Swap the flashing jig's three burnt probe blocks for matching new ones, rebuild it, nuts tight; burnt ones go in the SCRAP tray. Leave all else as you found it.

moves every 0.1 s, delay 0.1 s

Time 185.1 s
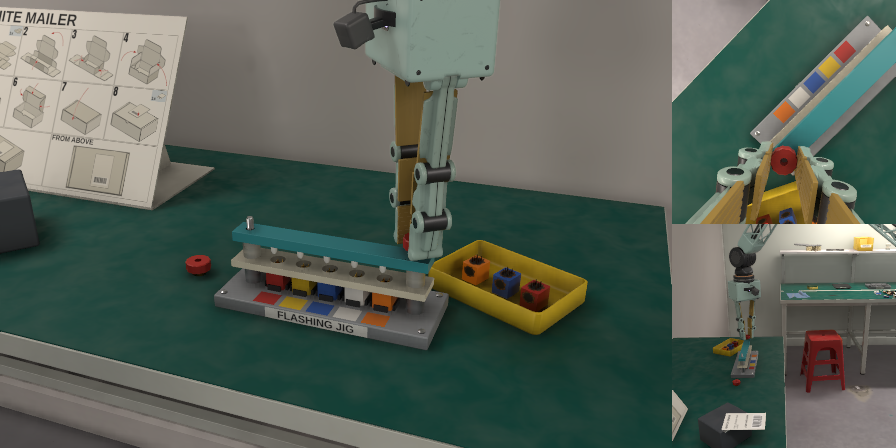C525 R520576411500600500481500598028e449410364

R500503500500540500500
R500503500500540500500
R500503500500540500500
R500503500500540500500
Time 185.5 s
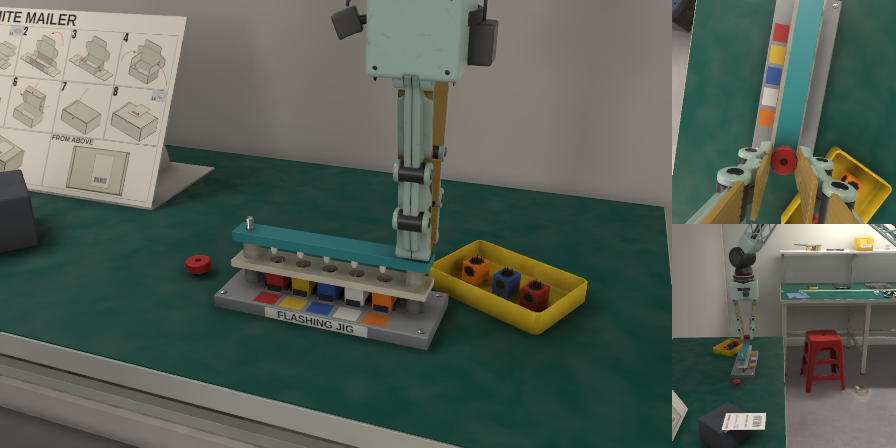C525 R520576411500600500540500592028e449410364

R500503500500541500500
R500503500500540500500
R500503500500540500500
R500503500500540500500
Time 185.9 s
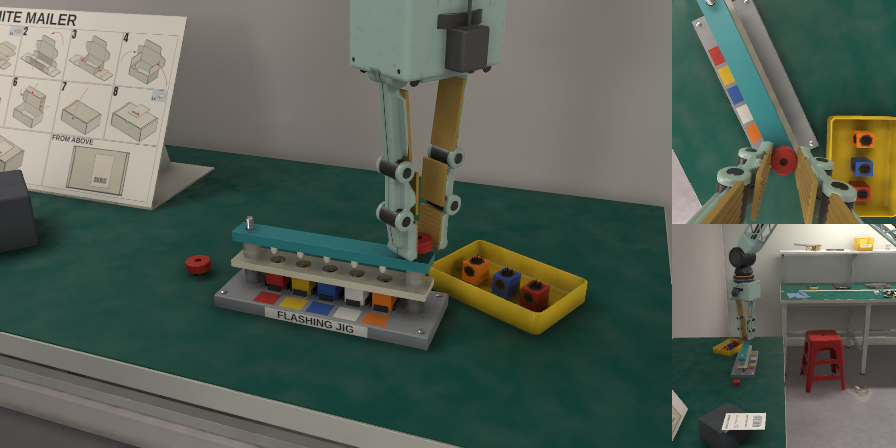C525 R520576411500600500585500552028e449410364

R500503500500540500500
R500503500500540500500
R500503500500540500500
R500503500500540500500
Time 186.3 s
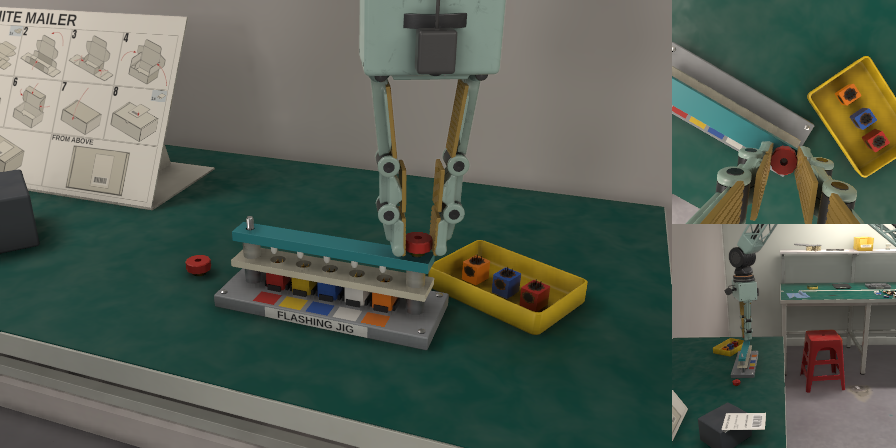C525 R521576411500600500600500494028e449410364

R500503500500540500500
R500503500500540500500
R500503500500538500500
R500503500500526500500
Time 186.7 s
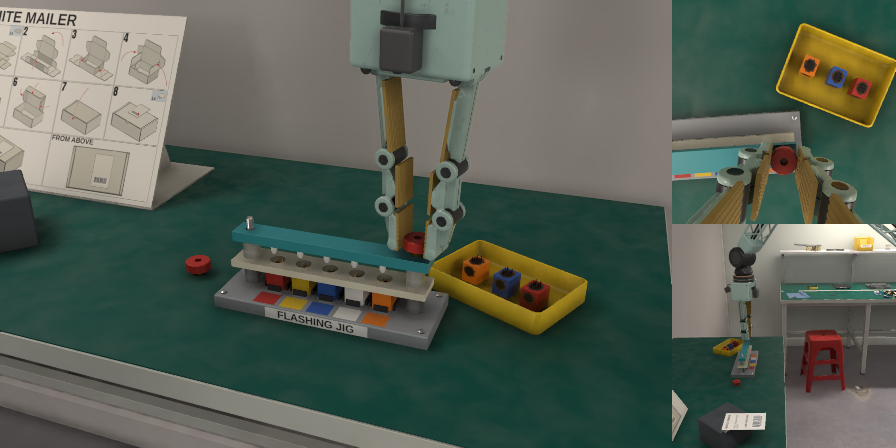C525 R521576411500600500579500439028e449410364

hold
hold
hold
R500500500500500500500
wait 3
R500501500500499500508
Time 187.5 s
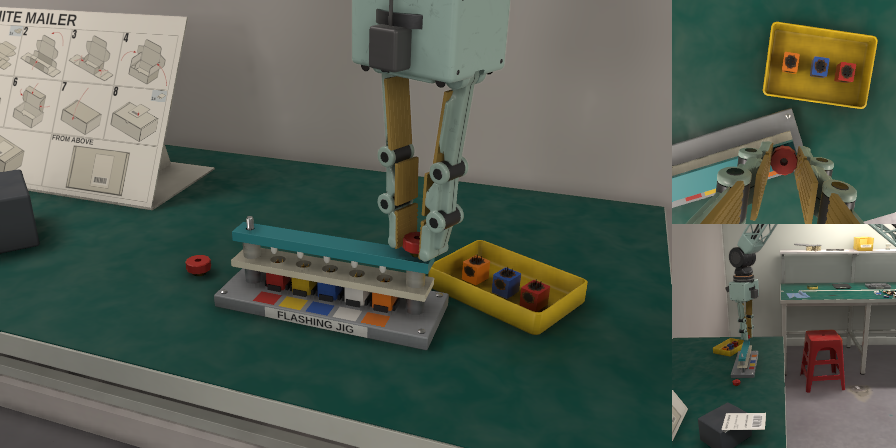C525 R521576411500600500569500427028e449410364

R500502500500495500500
R500502500500481500500
R500502500500467500500
R499500500500460500500
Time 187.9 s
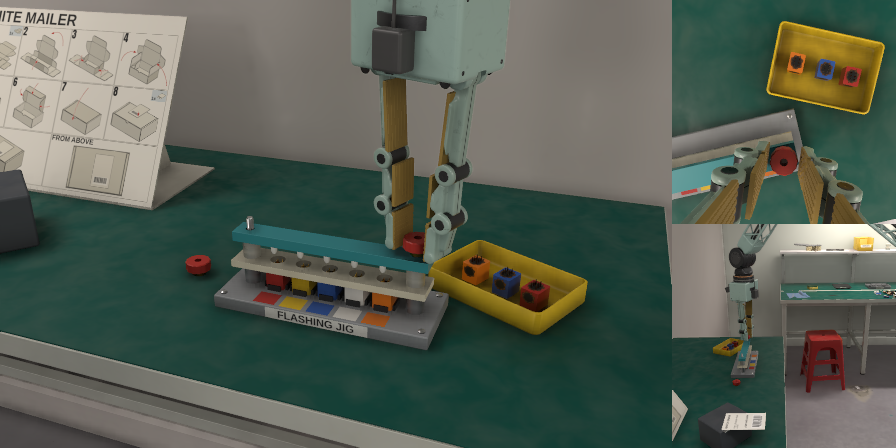C525 R521576411500600500578500437036e449410364

R500500500500460500500
R500500500500460500500
R500500500500460500500
R500500500500460500500
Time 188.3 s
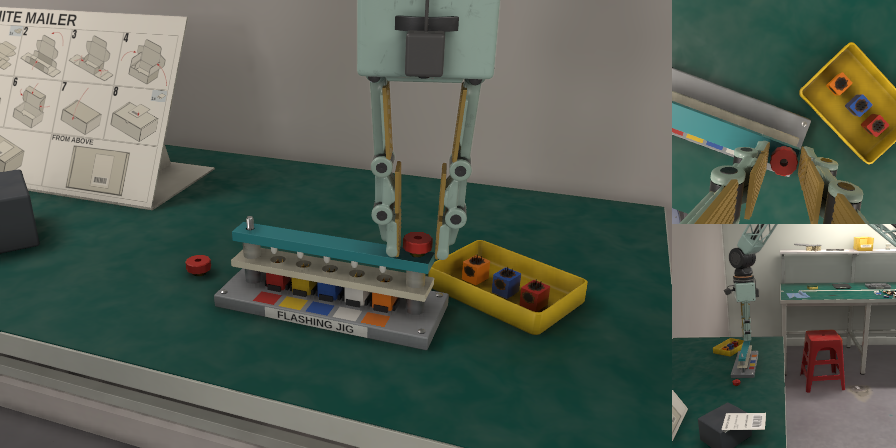C525 R521576411500600500600500493036e449410364

R500500500500461500500
R500500500500461500500
R500500500500461500500
R500500500500460500500
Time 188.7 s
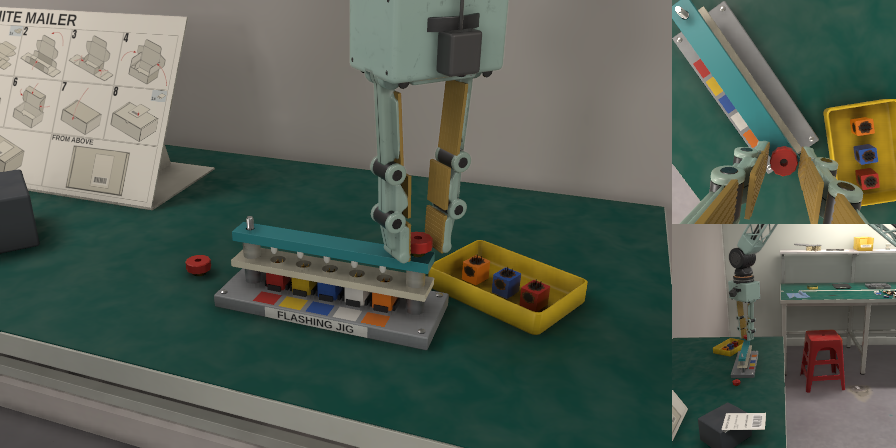C525 R520576411500600500586500551036e449410364

R500500500500460500500
R500500500500461500500
R500500500500461500500
R500500500500461500500
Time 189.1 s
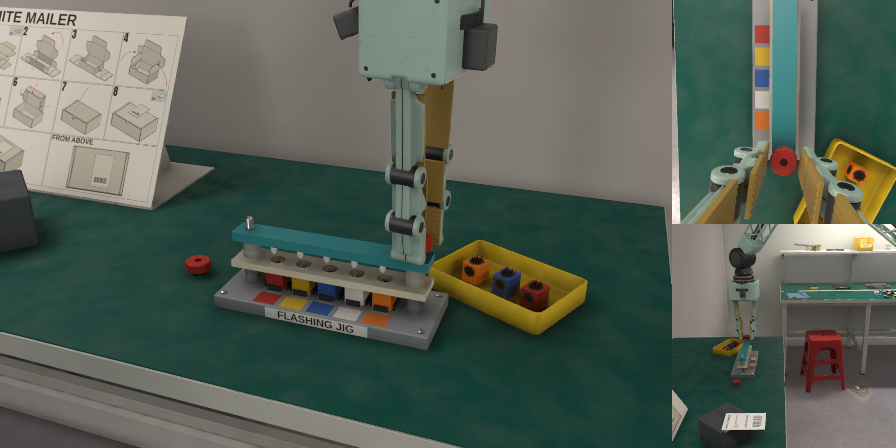C525 R520576411500600500542500591036e449410364

R500499500500460500500
R500500500500460500500
R500500500500461500500
R500500500500461500500
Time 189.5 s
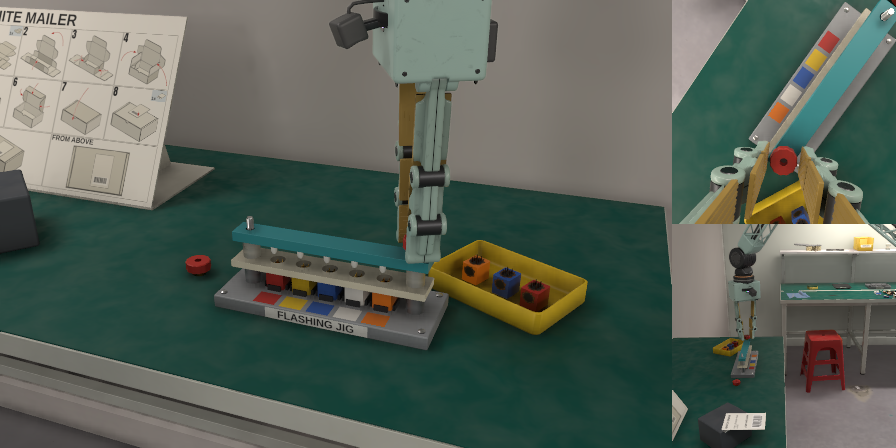C525 R520576411500600500482500598036e449410364

R500500500500460500500
R500500500500460500500
R500500500500461500500
R500500500500461500500
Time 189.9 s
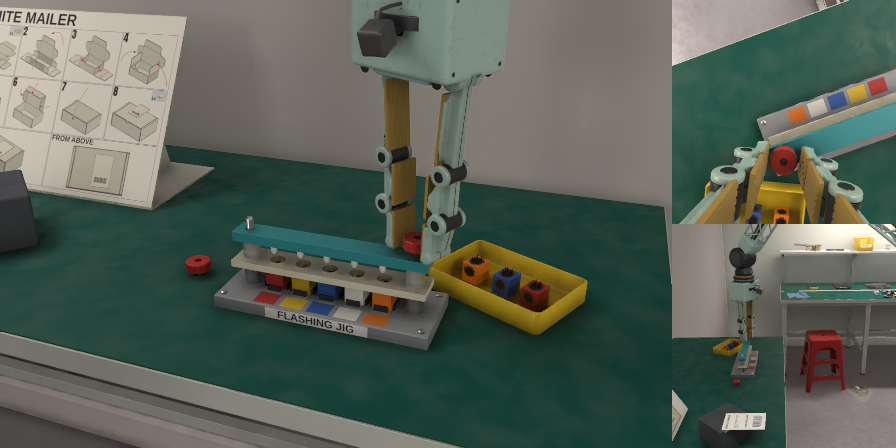C525 R520576411500600500429500571036e449410364

R500500500500460500500
R500500500500461500500
R500499499500461500500
R500500499500460500500
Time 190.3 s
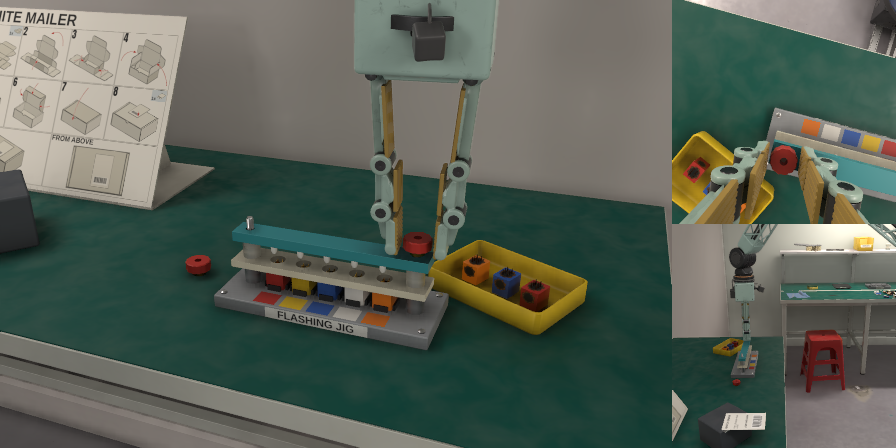C525 R520576411500600500402500518036e449410364

R500500500500461500500
R500500501500461499500
R500500500500460499500
R500500500500460500500
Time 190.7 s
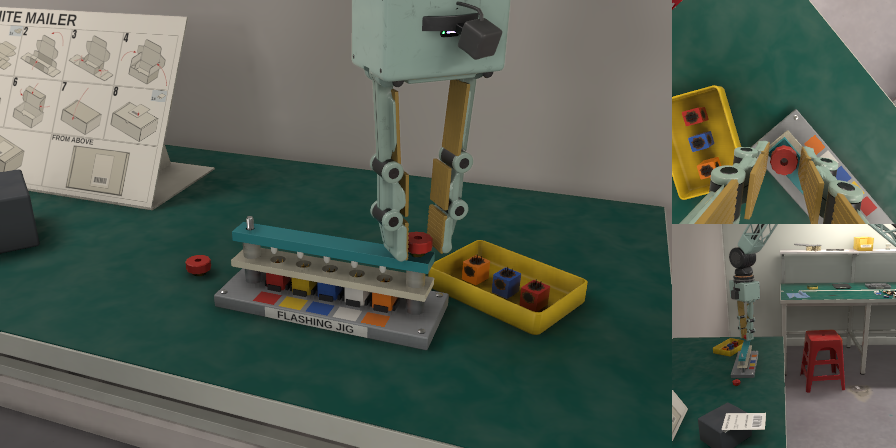C525 R520576411500600500409500459036e449410364

R500500500500461500500
R500500500500461500500
R500499500500461500500
R500500500500461500500
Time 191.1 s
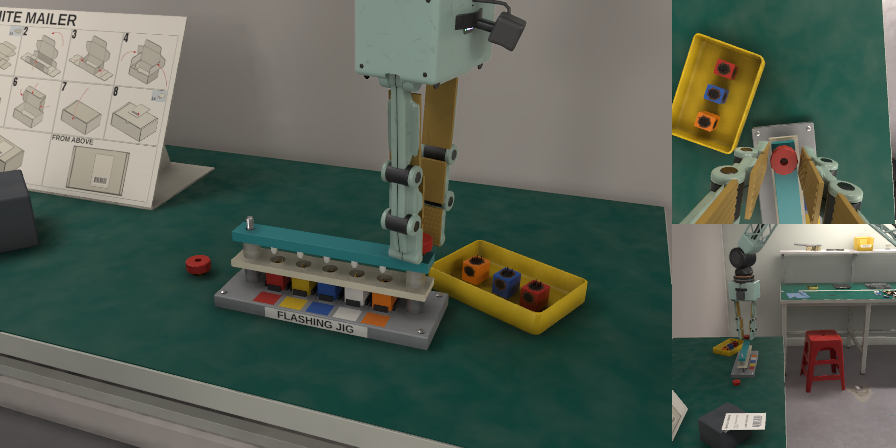C525 R520576411500600500449500414036e449410364

R500500500500460500500
R500500500500460500500
R500500500500460500500
R500500500500465500500
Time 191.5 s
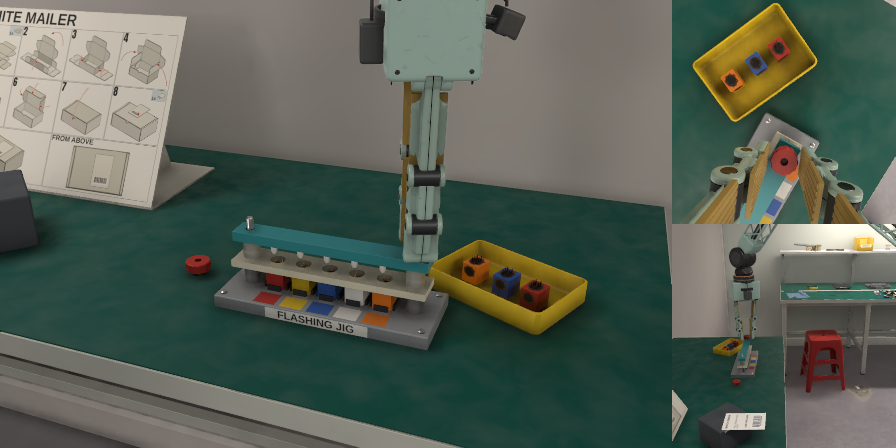C525 R520576411500600500508500400036e449410364

R500500500500479500500
R500500500
hold
hold
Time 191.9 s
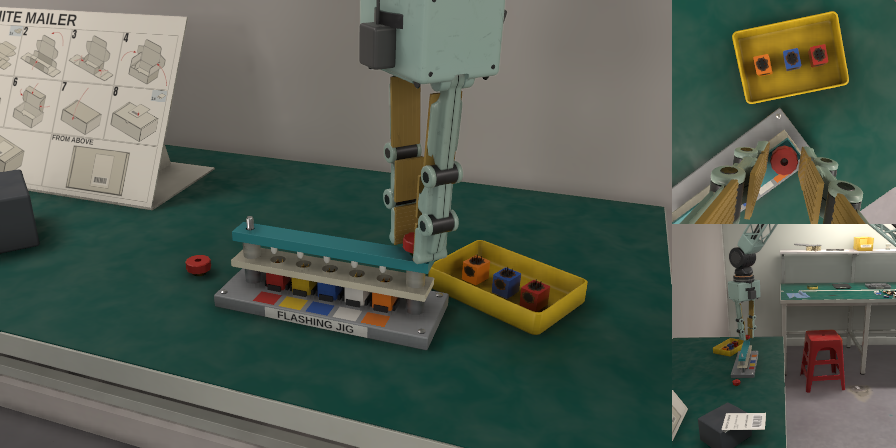C525 R520576411500600500540500409036e449410364

R500500500500502500489
R500500500500505500500
R500500500500519500500
R500500500500533500500
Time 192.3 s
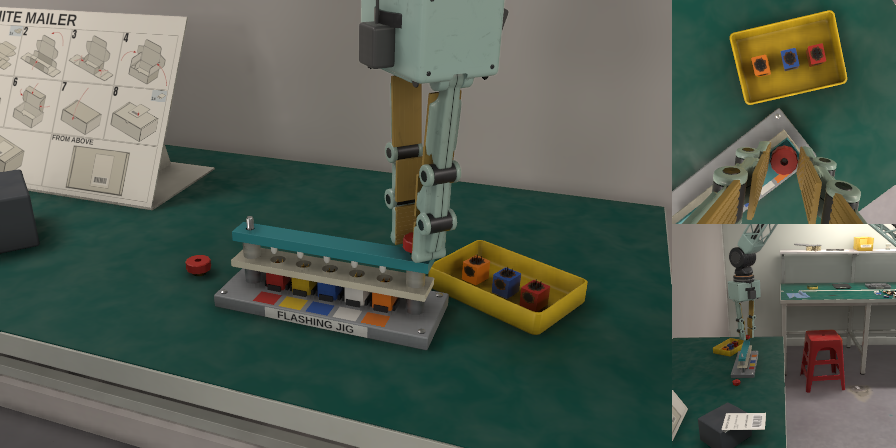C525 R520576411500600500537500407029e449410364

R500500500500540500500
R500500500500540500496
R500500500500540500500
R500500500500540500500
